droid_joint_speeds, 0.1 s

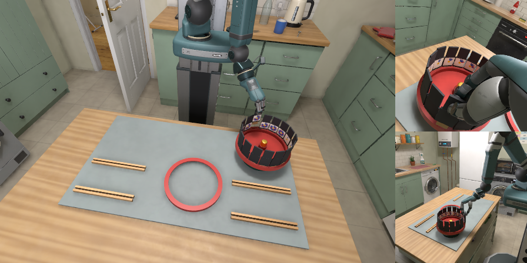R joints -42 31 143 -39 31, 357 307 985, -7 36 -93, 95 30 4, 0, tips 15 38 124, 21 52 125, 5 53 124. Torso joints 764. Base. Camera 1002 129 1479, -69 -7 -72, -15 99 5

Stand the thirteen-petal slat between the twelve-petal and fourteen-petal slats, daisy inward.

[0.01, 0.02, -0.12, 0.15, -0.09, 1.00, 0.010, 0.004, 0.002, 0.000, 0.000, 0.000, 0.000, 0.000, 0.000, 0.000, 0.000, 0.000, 0.00]
